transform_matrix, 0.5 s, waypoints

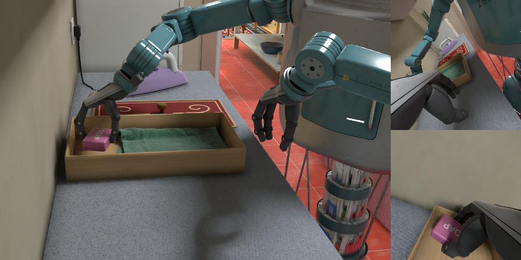R 541 -401 935, 20 17 -97, 64 -77 0, 51, tips 15 12 124, 21 78 125, 4 78 125. L 384 0 1022, 0 0 -100, 26 97 0, 37, tips 16 -21 124, 21 -72 125, 4 -72 125. Base. Camera 1105 478 1404, -66 -64 -40, -71 70 4
right matrix: 0.743 0.640 0.197 0.541 0.617 -0.769 0.170 -0.401 0.260 -0.005 -0.966 0.935; gripper: 0.051; thumb: 0.015 0.012 0.124; index: 0.021 0.078 0.125; middle: 0.004 0.078 0.125
left matrix: -0.966 0.259 -0.003 0.384 0.259 0.966 -0.002 0.000 0.003 -0.003 -1.000 1.022; gripper: 0.037; thumb: 0.016 -0.021 0.124; index: 0.021 -0.072 0.125; middle: 0.004 -0.072 0.125
base: 0.000 0.000 0.000

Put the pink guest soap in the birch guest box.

right matrix: 0.739 0.645 0.193 0.540 0.622 -0.764 0.171 -0.401 0.257 -0.006 -0.966 0.879; gripper: 0.036; thumb: 0.016 0.028 0.122; index: 0.020 0.066 0.123; middle: 0.004 0.072 0.124
left middle: 0.004 -0.073 0.125
